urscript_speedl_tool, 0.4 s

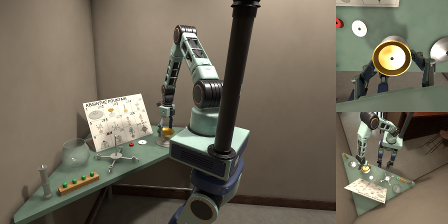R 14 576 1175, 0 100 0, 52 0 85, 112. Base. Camera 658, 2 35 94, 100 -5 0

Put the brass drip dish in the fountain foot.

speedl(in_tool([-0.003, 0.018, 0.017, -0.01, 0.00, 0.04]), a=5)
rq_move(74)
set_base([0.000, 0.000, 0.000])
